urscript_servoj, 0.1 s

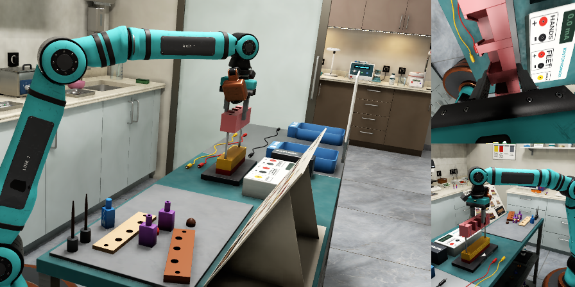R joints -52 12 75 0 93 132, 506 566 209, 0 0 -100, 99 16 0, 49. Camera 1084 -755 480, -42 87 -25, 88 46 10
servoj([-0.9046, 0.2142, 1.3012, 0.0016, 1.6188, 2.3100])
rq_move(140)

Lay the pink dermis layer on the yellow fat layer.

servoj([-0.9049, 0.2095, 1.3323, 0.0029, 1.5901, 2.3101])
rq_move(184)
